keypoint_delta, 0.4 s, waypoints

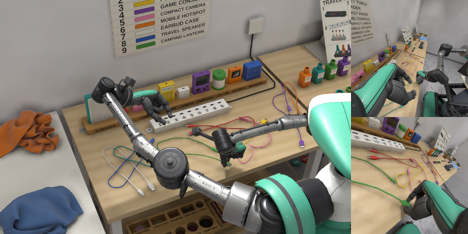R 189 1277 1173, -2 100 -1, 51 2 86, 4, tips 15 32 125, 16 58 126, 7 44 66, -10 41 58, -21 39 53. L -25 1036 1136, 64 68 -37, -51 1 -86, 11, tips 15 -28 124, 16 -65 126, 6 -44 74, -10 -40 66, -21 -39 60. Base. Camera 1324, 0 67 74, 100 -1 0

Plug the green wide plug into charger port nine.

R541462529453485458444495451t501513496i502487496m500500497r499501498l500501499 L568509510502499504497499496t500500500i500500500m500500499l500500500 B500500500
